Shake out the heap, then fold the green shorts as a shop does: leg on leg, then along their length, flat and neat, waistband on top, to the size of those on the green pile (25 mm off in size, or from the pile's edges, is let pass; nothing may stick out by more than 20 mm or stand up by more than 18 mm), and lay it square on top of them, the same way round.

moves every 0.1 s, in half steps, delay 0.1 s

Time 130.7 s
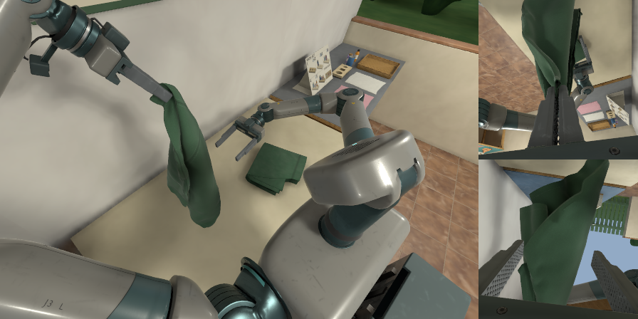C548 R495657395438521424577500437098e618619437 L462572359550579536442500581003e411566266

hold
hold
hold
hold
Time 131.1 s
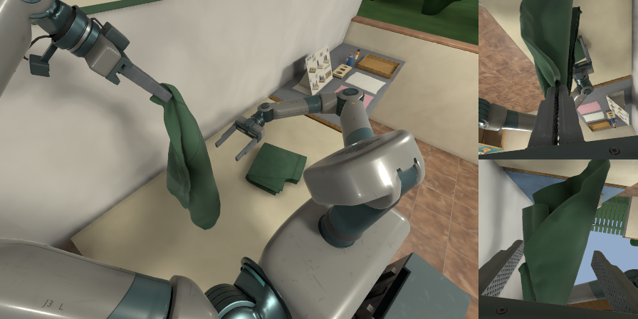C548 R495657395438521424577500437098e618619437 L462572359550579536442500581003e411566266

hold
R501498498 L503498495499506502500
R502498501498498499500 L503500495498514506500
R501496502 L506502493497522510500
R503496505500496500500 L507502496499528512500
R503496505500496500500 L510504494498532514500
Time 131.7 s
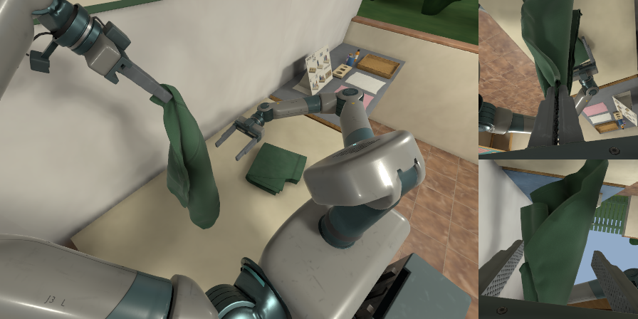C548 R495657396439521424578500437098e618619437 L462573358550581532447499585003e412566268

R503496505500496500500 L508502494496532514500
R503496505500496500500 L508504492496532514500
R503496505499496502500 L506502491496532514500
R501496502499496502500 L506502491498534516500
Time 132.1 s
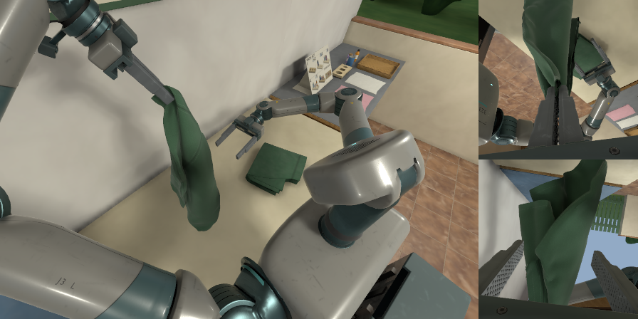C548 R495657397441521422579500439098e616619437 L463574358548585521465497594003e414564276

R501496502500496500500 L506502491496534515500
R501496502500496500500 L506502493496532514500
R503496505500496500500 L506502493496532514500
R503496503498496499500 L504502493496532514500
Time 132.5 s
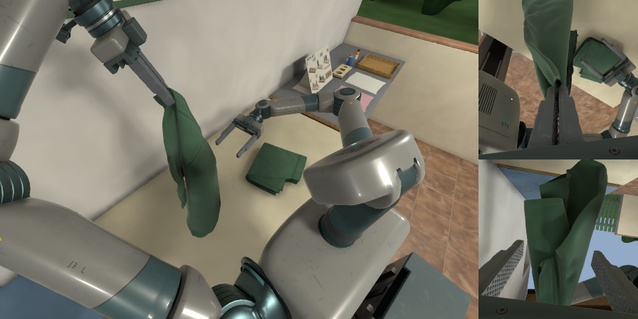C548 R495656398442520421581500441098e615619438 L464575357543590509485497599003e417563283

R501496504498496499500 L504502493496532515500
R501496504500496500500 L504502493498532514500e524486535
R501496504499496502500 L505502495498532514500e526482528
R503496503499496502500 L504502493501532513500e524478519
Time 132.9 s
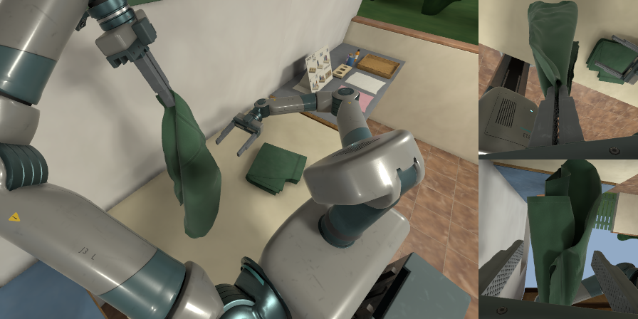C548 R495656399445519419582499443098e614620438 L465575357536593500505498600003e421561290

R503496503500496500500 L505502495501532513500e524476513
R501496502500496500500 L505502495503534511500e521476508
R501496502500496500500 L505500497506534510500e519480505
R501498502500496500500 L503502497506534508500e515484504
